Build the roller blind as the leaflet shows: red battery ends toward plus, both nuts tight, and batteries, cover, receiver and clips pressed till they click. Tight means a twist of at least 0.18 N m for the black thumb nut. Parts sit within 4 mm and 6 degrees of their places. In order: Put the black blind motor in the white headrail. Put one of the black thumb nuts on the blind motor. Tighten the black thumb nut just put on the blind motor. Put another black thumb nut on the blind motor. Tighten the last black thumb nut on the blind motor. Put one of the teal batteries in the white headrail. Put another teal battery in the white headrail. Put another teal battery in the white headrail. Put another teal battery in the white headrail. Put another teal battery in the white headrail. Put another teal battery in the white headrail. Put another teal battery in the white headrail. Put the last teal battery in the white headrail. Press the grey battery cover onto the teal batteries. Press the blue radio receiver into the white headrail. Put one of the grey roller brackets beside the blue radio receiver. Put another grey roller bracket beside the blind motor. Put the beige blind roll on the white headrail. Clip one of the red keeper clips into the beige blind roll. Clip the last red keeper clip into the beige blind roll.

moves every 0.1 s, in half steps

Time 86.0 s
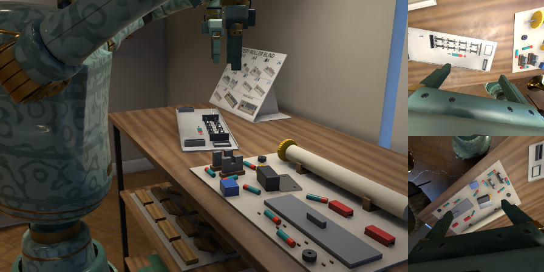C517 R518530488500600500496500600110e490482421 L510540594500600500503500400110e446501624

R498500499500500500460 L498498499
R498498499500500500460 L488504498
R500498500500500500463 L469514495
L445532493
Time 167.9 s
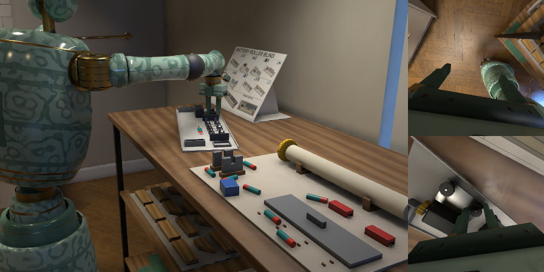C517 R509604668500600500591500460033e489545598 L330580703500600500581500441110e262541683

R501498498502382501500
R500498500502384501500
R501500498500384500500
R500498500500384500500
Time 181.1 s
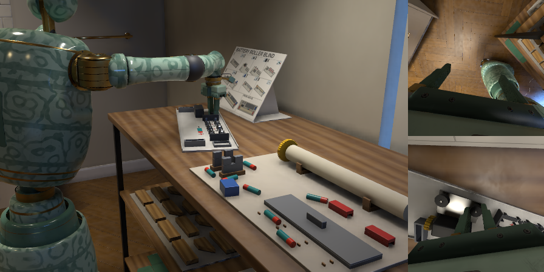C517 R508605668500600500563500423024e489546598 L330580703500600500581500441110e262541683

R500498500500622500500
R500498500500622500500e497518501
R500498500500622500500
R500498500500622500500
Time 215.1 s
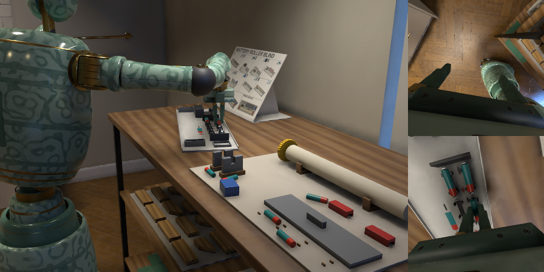C517 R513603631500600500599500511012e498550559 L330580703500600500581500441110e262541683

R498512499
R500512500
R500514500
R499516497
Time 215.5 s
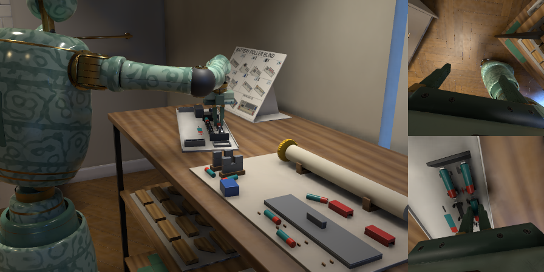C517 R513605631501600501599499511012e498551559 L330580703500600500581500441110e262541683

R499518497
R501514498
R501510498
R501502498
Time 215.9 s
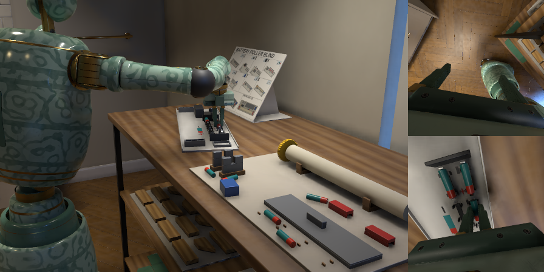C517 R513606631501600501599499511012e498551559 L330580703500600500581500441110e262541683

R499494497
hold
hold
hold
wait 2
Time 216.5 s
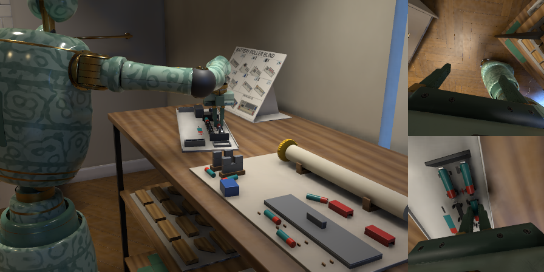C517 R513606631500600501599500511012e498551559 L330580703500600500581500441110e262541683

R501498498500500500511
hold
hold
hold
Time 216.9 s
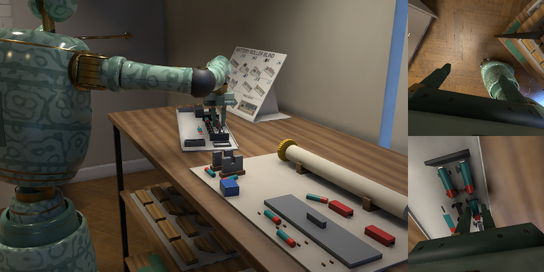C517 R513606630500600501599500511023e498551559 L330580703500600500581500441110e262541683

R498496499
R498478499
R499458493500504500500
R497450464500526500500
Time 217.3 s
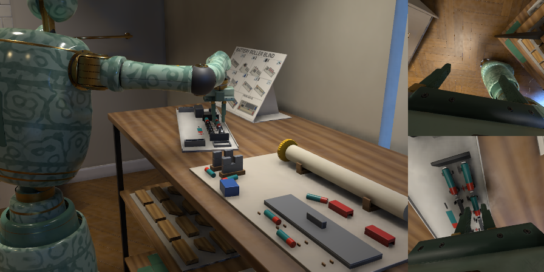C517 R513601630500600501599500511023e498549558 L330580703500600500581500441110e262541683

R493456428500550500500
R492466393500572500500
R492474373499588502500
R491480361499596502500
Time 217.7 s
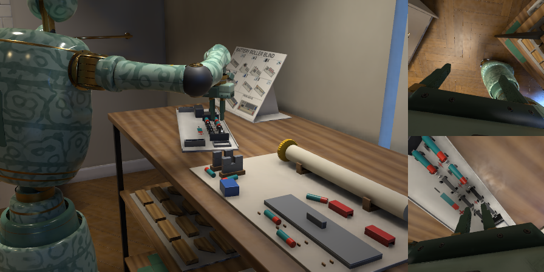C517 R511593607501600501590500456023e495546539 L330580703500600500581500441110e262541683

R490482358499600502500
R489486356499600502500
R489488356499600502500
R489490356499600502500e413472392
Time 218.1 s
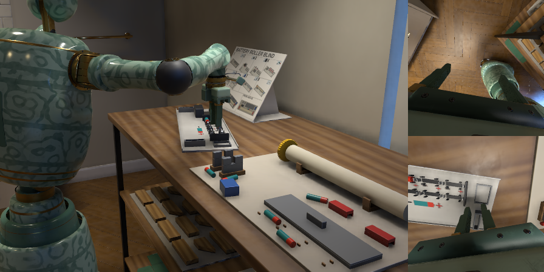C517 R510591578500600501539501408023e482540513 L330580703500600500581500441110e262541683

R488492357499600502500e406480404
R488494357499600502500e401486414
R489494356499600502500e399490427
R489496356499600502500e399496439
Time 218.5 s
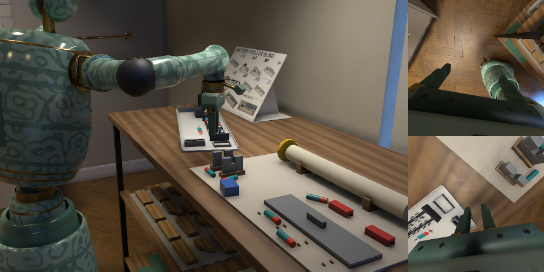C517 R507589548500600501468501405023e461537495 L330580703500600500581500441110e262541683

R489498356498600499500e402504449
R489502360497598501500e412508461
R490508367499592502500e425512471
R494524397499570502500
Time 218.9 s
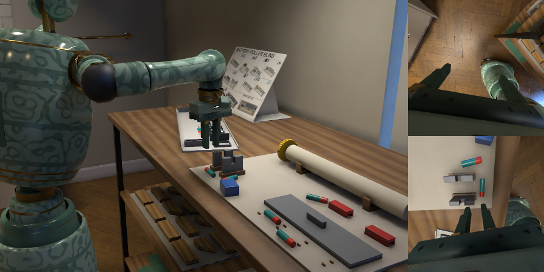C517 R506591520500600501416501445023e442538487 L330580703500600500581500441110e262541683

R495538429498548499500
R497544464498524499500
R500536487498510499500
R501520498
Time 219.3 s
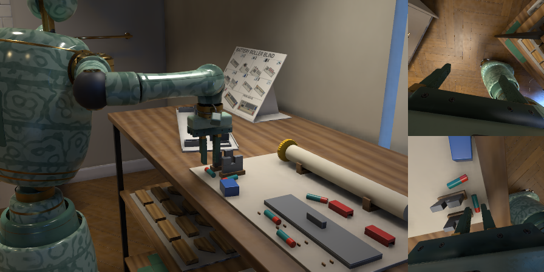C517 R505599514500600500409501460023e438542485 L330580703500600500581500441110e262541683

R500506500
hold
hold
R500500500
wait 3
R500518500
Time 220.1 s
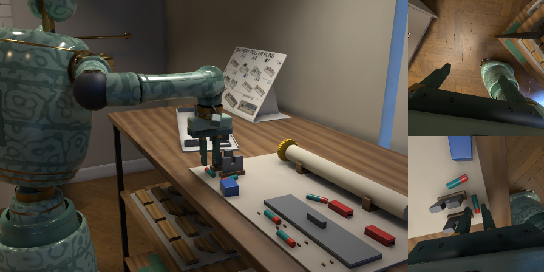C517 R505599514501600500409501460023e438543485 L330580703500600500581500441110e262541683

R500534500
R500536500
R500528500
R500516500
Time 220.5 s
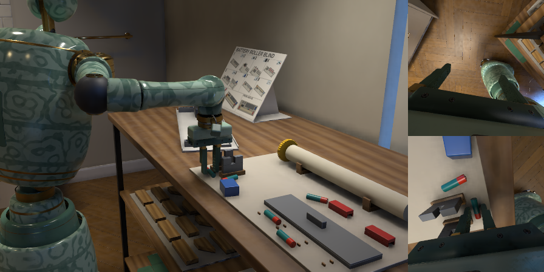C517 R505605514500600500409500459023e438545485 L330580703500600500581500441110e262541683

hold
hold
R498498499500500500476
hold
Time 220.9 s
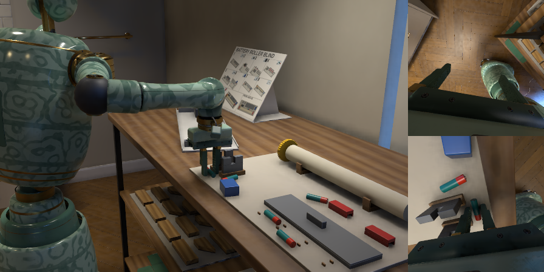C517 R505607514500600500409500460013e438546485 L330580703500600500581500441110e262541683

hold
hold
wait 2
R501478498e502498501
R500452500
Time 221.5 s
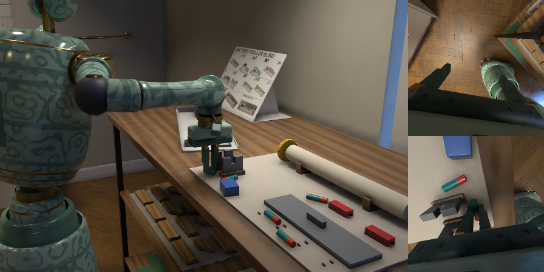C517 R505604514501600500409501460012e438545485 L330580703500600500581500441110e262541683

R498426508500494500500
R498416524500484500500
R501432566501454503500e531466510
R500460609501422503500e556478519
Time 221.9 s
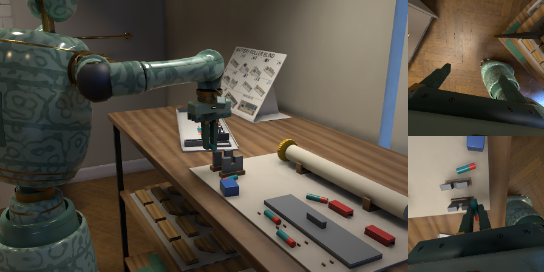C517 R505589523500600500420500440012e440538486 L330580703500600500581500441110e262541683

R499484636500404500500e573488526
R496494641500400500500e582492533
R495502643502398501500e593498546
R497508644502398501500e600504559
